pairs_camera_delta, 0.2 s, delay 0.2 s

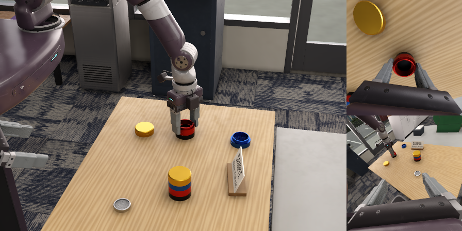R -299 64 988, 72 14 68, 51 56 -66, 94. L 36 30 1380, 3 85 53, 80 -34 49, 57. Base. Camera 807, -2 -84 -54

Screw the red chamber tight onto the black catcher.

R: position x=+0 y=+0 z=+0 rotation rx=-0.1 ry=+0.0 rz=+0.0 | L: position x=-2 y=+4 z=+6 rotation rx=+2.0 ry=+44.9 rz=+28.9 grip=-10 | base forward=+0 left=+0 turn_left=+0.0
